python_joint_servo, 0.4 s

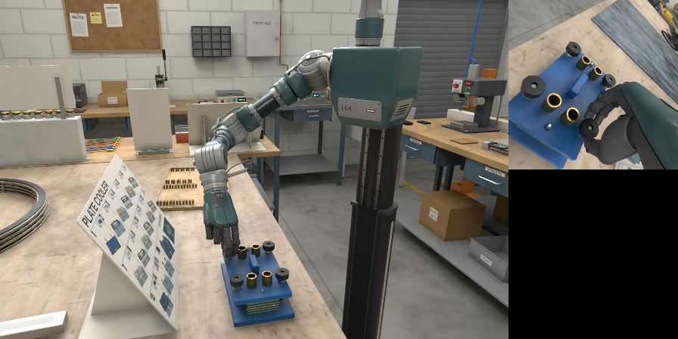R joints 43 38 -56 93 68 -56 -22, 545 -58 86, 2 1 -100, 48 88 2, 19, tips 9 31 123, 24 65 125, 6 66 125, -10 40 60, -21 39 54. Torso joints 874. Base. Camera 1042 529 545, -67 -67 -32, -71 71 0
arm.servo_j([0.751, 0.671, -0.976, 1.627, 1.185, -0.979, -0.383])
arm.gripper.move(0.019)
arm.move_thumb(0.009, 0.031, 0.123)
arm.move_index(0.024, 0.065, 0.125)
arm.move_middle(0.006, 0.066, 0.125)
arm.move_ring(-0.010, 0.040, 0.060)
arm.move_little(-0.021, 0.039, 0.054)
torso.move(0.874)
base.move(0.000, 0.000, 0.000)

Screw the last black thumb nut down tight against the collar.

arm.servo_j([0.698, 0.670, -0.955, 1.728, 0.885, -0.990, 0.060])
arm.gripper.move(0.003)
arm.move_thumb(0.022, 0.048, 0.118)
arm.move_index(0.022, 0.058, 0.122)
arm.move_middle(0.005, 0.057, 0.122)
arm.move_ring(-0.010, 0.041, 0.057)
arm.move_little(-0.021, 0.040, 0.052)
